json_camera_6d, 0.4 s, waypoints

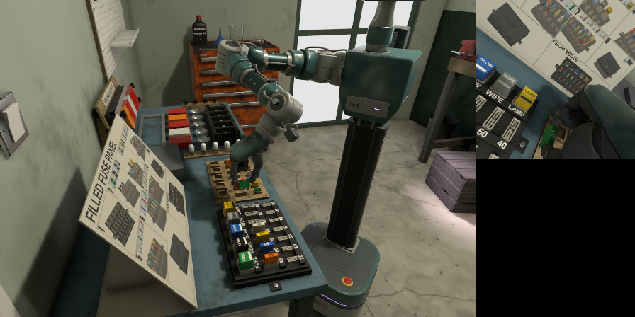R 19 59 812, -1 86 51, -97 11 -19, 12, tips 15 29 124, 16 67 125, 7 44 65, -10 40 58, -21 39 52. Camera 556, 0 -86 -51
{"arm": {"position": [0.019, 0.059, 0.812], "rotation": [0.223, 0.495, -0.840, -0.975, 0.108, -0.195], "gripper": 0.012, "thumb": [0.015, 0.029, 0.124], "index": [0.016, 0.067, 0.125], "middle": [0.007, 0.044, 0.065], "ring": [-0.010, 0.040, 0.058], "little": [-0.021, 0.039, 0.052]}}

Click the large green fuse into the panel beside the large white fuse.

{"arm": {"position": [0.039, 0.106, 0.738], "rotation": [0.223, 0.491, -0.842, -0.975, 0.107, -0.196], "gripper": 0.000, "thumb": [0.018, 0.049, 0.117], "index": [0.018, 0.047, 0.119], "middle": [0.007, 0.045, 0.063], "ring": [-0.010, 0.041, 0.056], "little": [-0.021, 0.040, 0.052]}}
